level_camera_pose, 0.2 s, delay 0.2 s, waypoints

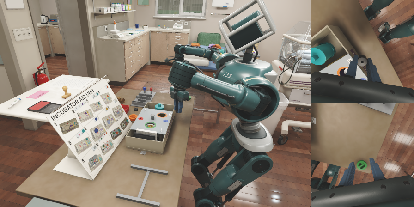R 167 475 1330, 0 100 -1, -26 1 96, 39. L 135 521 963, 0 100 0, 51 1 -86, 23. Base. Camera 630, 1 45 89, 100 -2 0
R542619582500600499474501596039 L534630491500600500551501414023 B500500500

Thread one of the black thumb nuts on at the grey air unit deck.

R542619582500600500474500597039 L520626468500600500551500414000
